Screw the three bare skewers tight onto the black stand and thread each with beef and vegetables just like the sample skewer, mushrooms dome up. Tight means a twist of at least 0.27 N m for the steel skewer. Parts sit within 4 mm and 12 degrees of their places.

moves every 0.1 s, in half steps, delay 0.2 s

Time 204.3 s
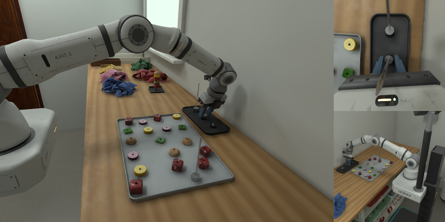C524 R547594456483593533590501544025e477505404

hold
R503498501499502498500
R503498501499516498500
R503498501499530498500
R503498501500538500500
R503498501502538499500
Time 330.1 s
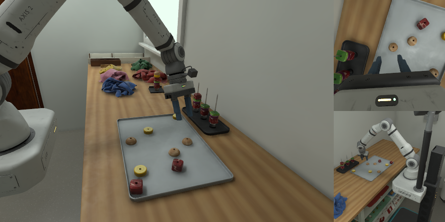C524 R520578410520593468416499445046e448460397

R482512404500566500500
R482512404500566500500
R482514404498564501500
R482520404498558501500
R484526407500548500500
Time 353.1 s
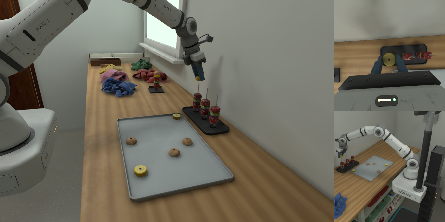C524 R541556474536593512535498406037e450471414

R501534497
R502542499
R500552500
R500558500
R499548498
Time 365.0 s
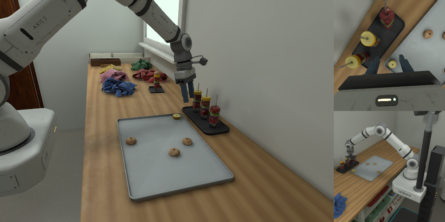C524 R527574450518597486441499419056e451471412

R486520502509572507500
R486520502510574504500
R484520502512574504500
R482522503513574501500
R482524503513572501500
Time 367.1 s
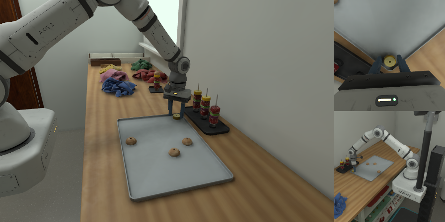C524 R515596452500600499409500541044e456477413

hold
hold
R500500500500500500487
hold
hold
hold
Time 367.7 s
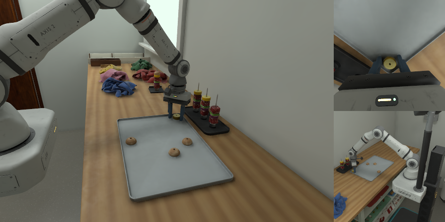C524 R515598452500600499409500541043e457477413

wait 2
R499500498500500500495
R494498491
R491498484
R490498480
R491498482
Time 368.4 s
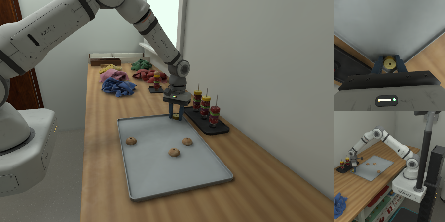C524 R514598451500600499409500541035e456476412

R494498490
R496500495500500500510
hold
hold
hold
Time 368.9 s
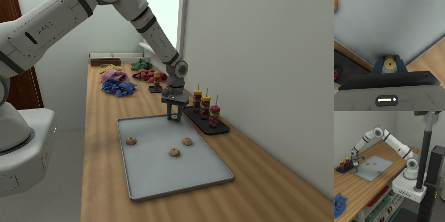C524 R513598448500600499409500541035e456475411

hold
hold
hold
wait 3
R500480500498490501507
R499462503494476502500
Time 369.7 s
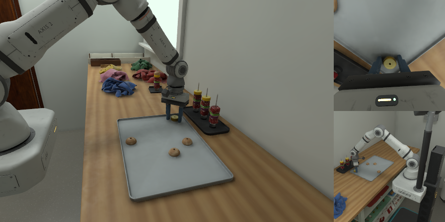C524 R512598448500600499409500541045e456475411

R499454503491460504500
R498458501489450505500
R500466500486444503500
R500474500486442502500
R500484500485442500500
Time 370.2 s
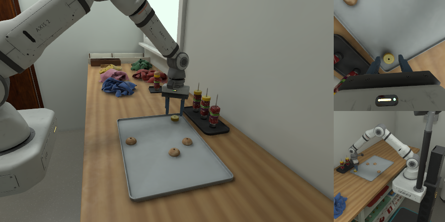C524 R512589448499600493401499512052e453472412

R502490499486442497500
R503494497487444495500
R504496498487444495500
R504498500487442495500
R504500500489442494500
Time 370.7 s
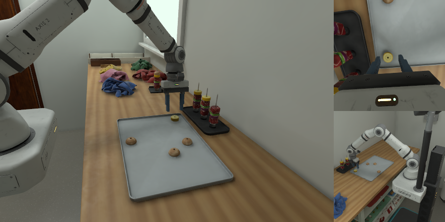C524 R513585448506598482406499465052e450471414

R504502500490442491500
R503504503489444489500
R502508506491446489500
R503510507494450490500
R501514508495462493500
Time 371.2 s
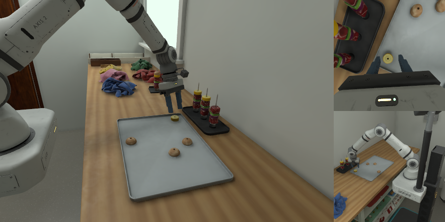C524 R514586448525595480440498420052e446468415

R501518508498474494500
R500514506
hold
R500498500500500500500
hold
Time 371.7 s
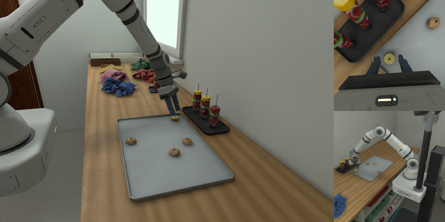C524 R514589450534593485462498407052e445468416

hold
R500518500
R500534500
R500538500
R498528501
R498516501
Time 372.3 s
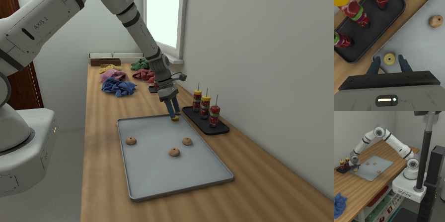C524 R514593450534593485462498407052e446470417

hold
hold
R499498498500500500482
hold
hold
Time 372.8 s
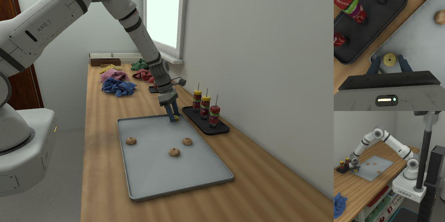C524 R514597450534593484462498407052e448473419

R500500500
hold
hold
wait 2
R502478499
R504454498500498500500
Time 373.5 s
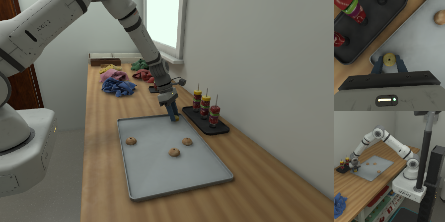C524 R514597450534593484462498407036e448472419

R517422493500492500500
R530404488500484500500
R542394487500480500500
R547396483500478500500
R555400482500474500500
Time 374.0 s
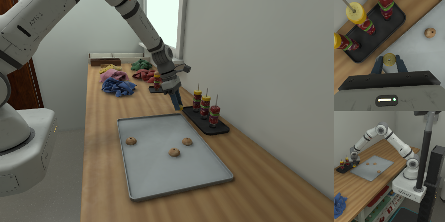C524 R519580449535593487469498405036e444465413

R563408479500468500500
R578428475500460500500
R591450469500454500500
R598476464500452500500
R592494467499454498500
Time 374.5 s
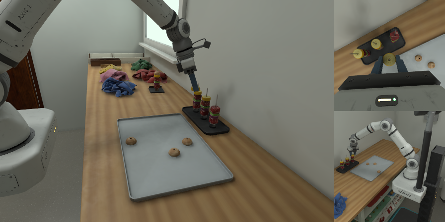C524 R538556442537593500502499400036e445459400

R572502475499462498500
R548502485499474498500
R523500493
hold
hold
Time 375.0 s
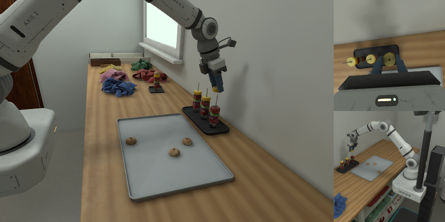C524 R554556436536593509530498405036e454465396

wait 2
R500510500
R500520500
R499534498
R500540500
R500550500500498500500
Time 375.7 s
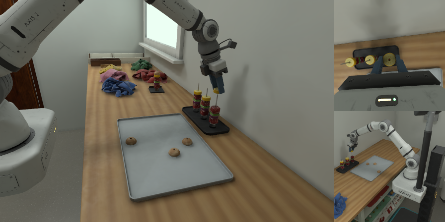C524 R554559436536593509530498405036e456466397

R500556500
R500548500
R500530500
R497514499
R500504500500500500517
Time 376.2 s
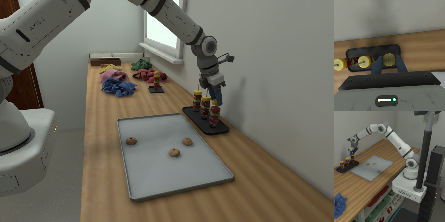C524 R555571436536593510531498405035e459471398

hold
hold
hold
hold
hold
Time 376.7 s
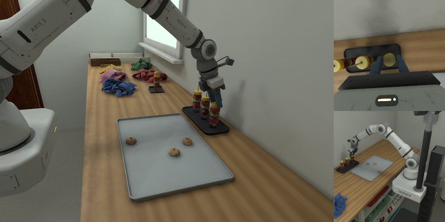C524 R555572436536593510531498405049e460471398

hold
hold
R492480497500504500500
R482460492500510500500
R466452479502522499500
R453464463500536500503
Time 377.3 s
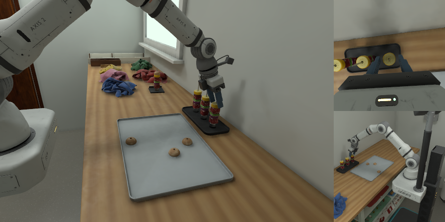C524 R554570436536593509529498404052e459470398

R450500451500548500500
R454534445500556500500
R455554443500558500500
R454554441500558500503
R452554440500560500503
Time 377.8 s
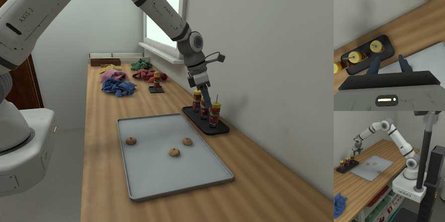C524 R541570424537593494486499401052e451461396

R451556438499558503500
R448560437499552503500
R449558439500544500500
R459546452500530500500
R472530468500514500500
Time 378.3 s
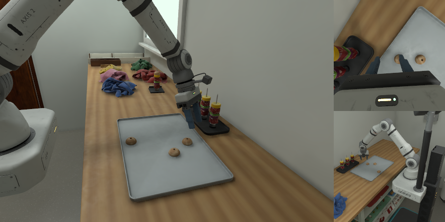C524 R528585408530593477442499419055e452463395

R485514484
hold
hold
hold
R500500500
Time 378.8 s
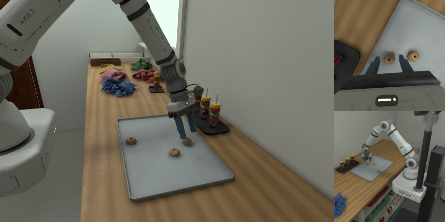C524 R524589404528593475437499422055e453463395

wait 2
R500518500
R500534500
R503538501
R503528501
R500516500
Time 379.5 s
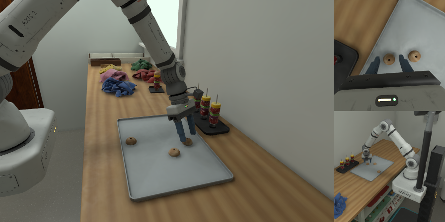C524 R524593404528593475437498422055e455465395

hold
hold
R498500501500502500497
hold
R500500500500500500497
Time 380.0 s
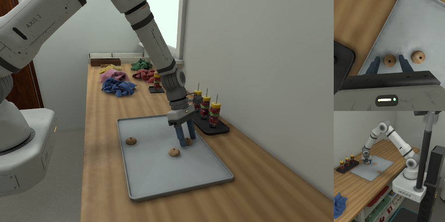C524 R525597404528593475437499422055e457467396

hold
R499498498500500500497
hold
R500500500500500500497
hold
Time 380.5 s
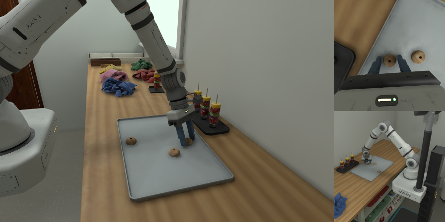C524 R524597404528593475437499423047e457467396

R500500500500500500497
hold
R500500500500500500497
R500500500
R500500500500500500497
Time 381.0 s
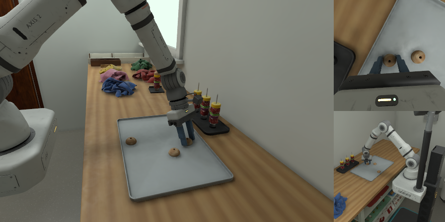C524 R525597404528593475437499423038e457467396

hold
R500500500500500500497
hold
R500498500500500500497
hold
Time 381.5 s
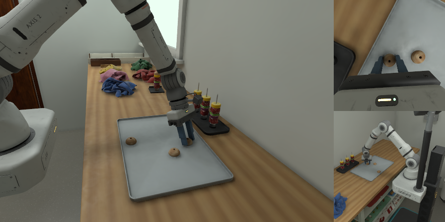C524 R525597404528593475437498423035e457467396

R500500500500500500497
R500496500
R499480503
R501460508500496500500
R508438529500486500497
R514424555500476500500
R519422574500470500500
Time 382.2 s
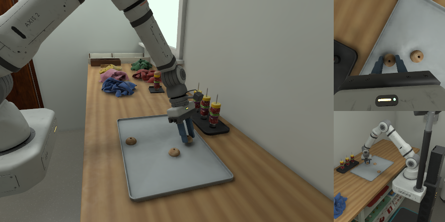C524 R525591405528593476438498421034e453464396

R521426582500466500500
R521430584500464500500
R521430584500462500500
R522430586500462500500
R521432589500462500500
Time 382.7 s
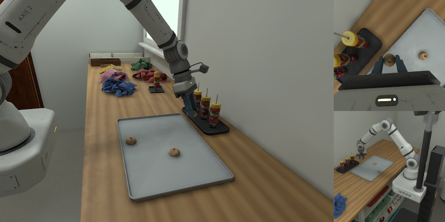C524 R530572425534593485463498407034e446459399

R523440594500462500500
R523452599502458499500
R525468604502456499500
R524480607500454500500
R526494606500456500500
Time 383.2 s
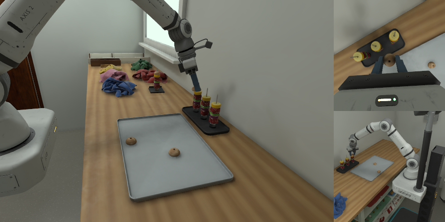C524 R536557449537593498499498400034e445461405

R523502599500458500500
R517504573502468499500
R511502547502478499500
R505500522
hold
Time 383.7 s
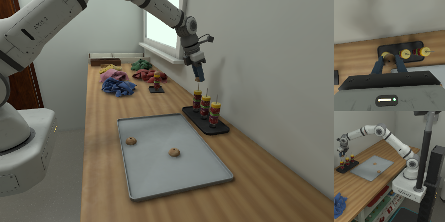C524 R541556472535593509531498405034e450470413

hold
hold
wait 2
R500512500
R500526500
R499542498
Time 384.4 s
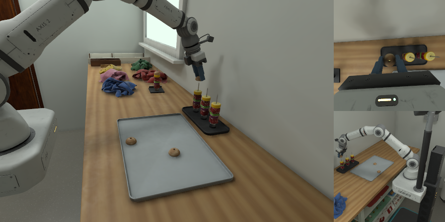C524 R542556474535593512535499406034e451472414

R499550498
R500546500
R500536500
R498520501
R500506500500500500520
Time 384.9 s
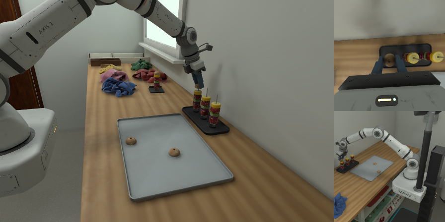C524 R542566474535593512535499406034e453475416

R500498500
hold
hold
hold
hold
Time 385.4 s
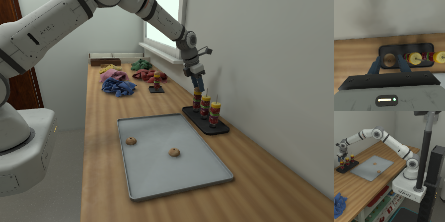C524 R542569474535593512535498406054e453476416

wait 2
R492480497
R483460490
R470446469500510500500
R461454442500522500500
R462486416500534500500
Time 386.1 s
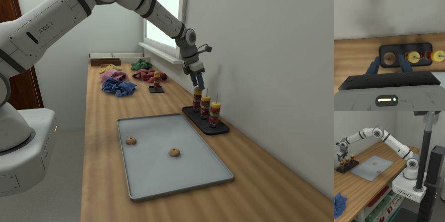C524 R540563473535593512534498406054e450471414

R467518399500542500500
R471538393500546500500
R471540391500548500500
R469538392498548501500
R467538392498548501500
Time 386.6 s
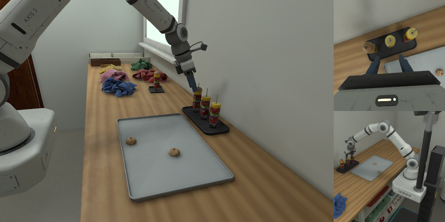C524 R531564449538593500501499400054e443460404

R469538392498546501500
R469538392500546500500
R467538392500548500500
R467538392500548500500
R467538392498546501500
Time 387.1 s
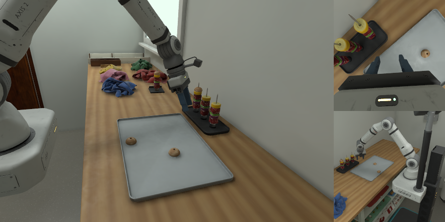C524 R523574421534593484460499408054e443456397

R468538394499544503500
R468540401501540502500
R472542410500530500500
R479534433498518501500
R486524456498508501500
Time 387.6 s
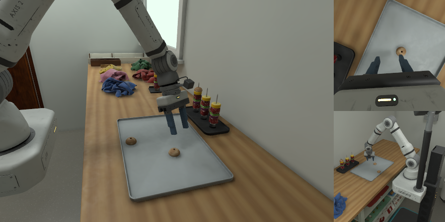C524 R515584397526593473430499429054e446456391

R494512481
R497504493
hold
hold
hold
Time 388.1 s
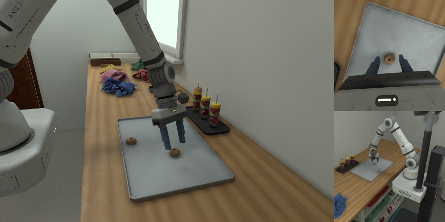C524 R511589386523593471424498435054e449457387

R501518502
R501534502
R500538500
R500530500
R500516500
R500506500
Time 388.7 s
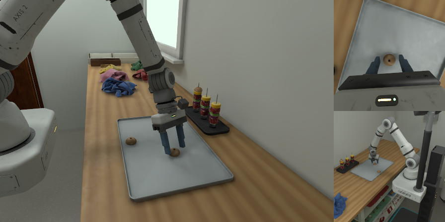C524 R512595387523593471424498435054e453461389

hold
R498498501500500500497
R500498500
hold
R500500500500500500497
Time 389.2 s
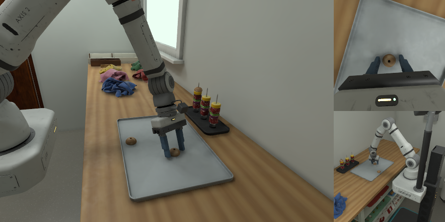C524 R512597387523593471424498435054e453462389

R500500500
R500500500500500500497
hold
R500500500500500500497
hold
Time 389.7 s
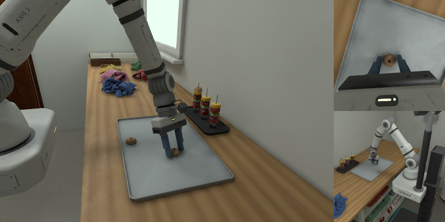C524 R512597387523593471424498435045e454462389

R500500500500500500497
hold
R499500498500500500497
hold
R500500500500500500497
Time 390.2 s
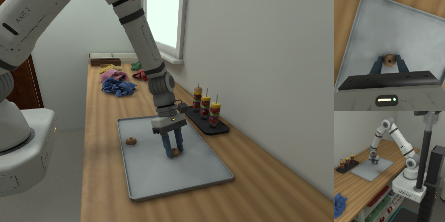C524 R512597387523593471424498435040e454462389

hold
R500500500500500500497
hold
R500500500500500500497
hold
R500496500
R501478502
R504458509500496500500
R517438532500484500500
